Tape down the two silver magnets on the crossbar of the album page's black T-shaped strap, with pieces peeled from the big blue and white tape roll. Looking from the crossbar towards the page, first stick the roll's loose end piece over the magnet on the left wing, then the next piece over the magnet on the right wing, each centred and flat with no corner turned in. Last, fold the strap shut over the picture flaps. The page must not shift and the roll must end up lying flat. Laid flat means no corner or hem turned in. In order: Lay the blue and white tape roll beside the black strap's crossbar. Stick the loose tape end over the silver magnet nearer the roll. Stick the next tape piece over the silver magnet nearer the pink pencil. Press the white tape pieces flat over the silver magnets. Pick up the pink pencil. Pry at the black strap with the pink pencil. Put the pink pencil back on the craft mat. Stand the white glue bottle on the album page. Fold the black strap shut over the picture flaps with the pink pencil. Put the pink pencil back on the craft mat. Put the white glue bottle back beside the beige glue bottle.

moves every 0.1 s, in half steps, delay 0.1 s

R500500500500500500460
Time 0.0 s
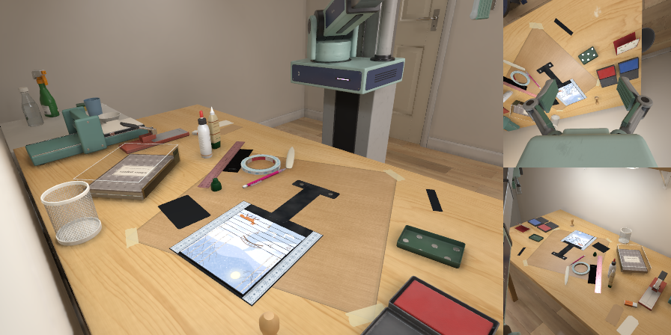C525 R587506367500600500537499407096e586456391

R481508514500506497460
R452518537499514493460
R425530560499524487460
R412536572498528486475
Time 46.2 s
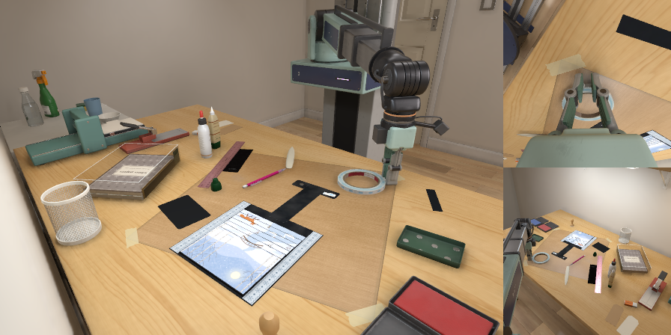C525 R576590418500600500498500400014e577531443

hold
R498500501500500500508
hold
hold
hold
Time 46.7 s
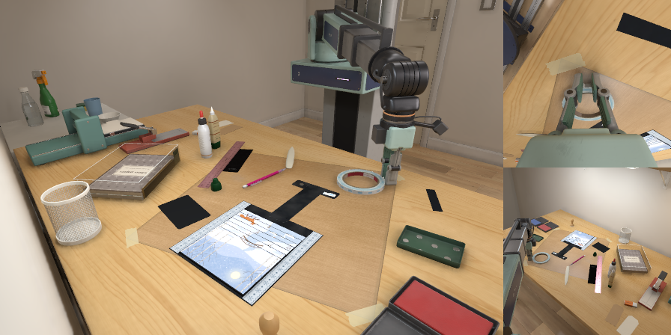C525 R576590418500600500498500400020e576531443

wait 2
R500502500500492500500
R501502502500484500500
R503502503500478500500
R504502502500478500500
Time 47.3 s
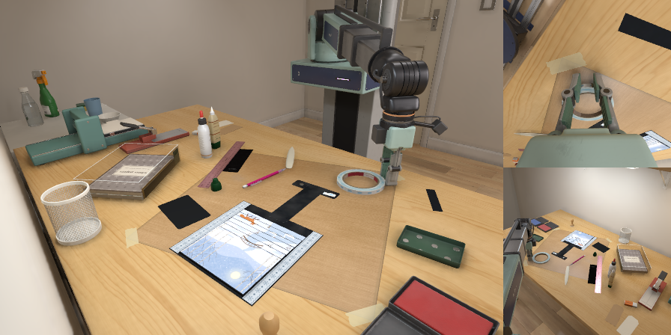C525 R576590418500600500502500400022e576531443

R503502500500484500500
R503502500500490500500
hold
hold
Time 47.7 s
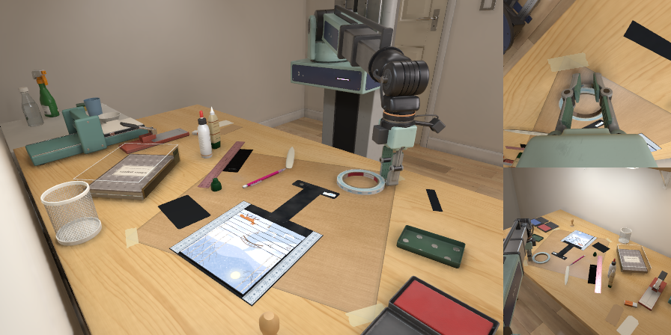C525 R576590418500600500512500401022e577531443

hold
R501502502500492500500
R501502502500486500500
R503502503500480500500
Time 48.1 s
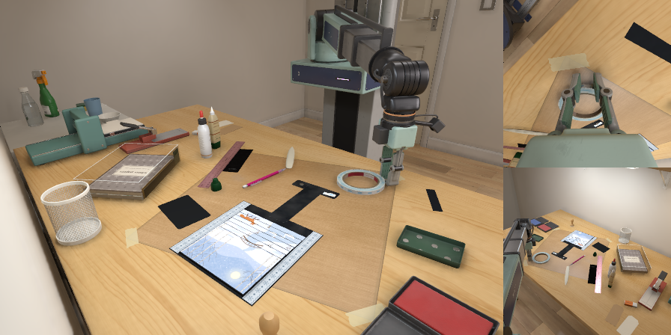C525 R576590418500600500515500401022e577531443

R503502503500480500500
R501502502500484500500
hold
hold
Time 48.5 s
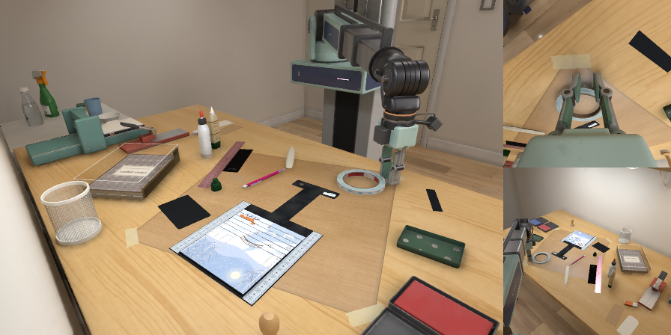C525 R577590419500600500525500403022e577531444

hold
hold
R498500501500500500510
hold
hold
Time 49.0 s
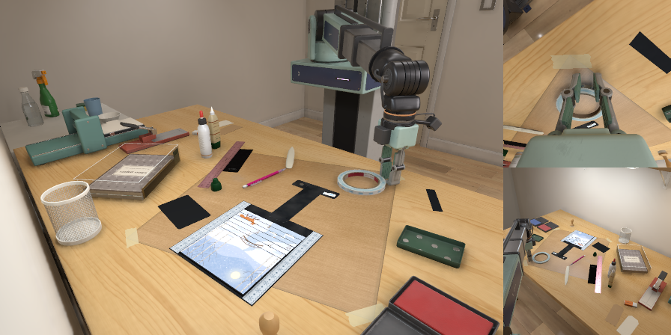C525 R577590419500600500526500403022e577531444

R500500500
hold
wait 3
R504500502
R508500503
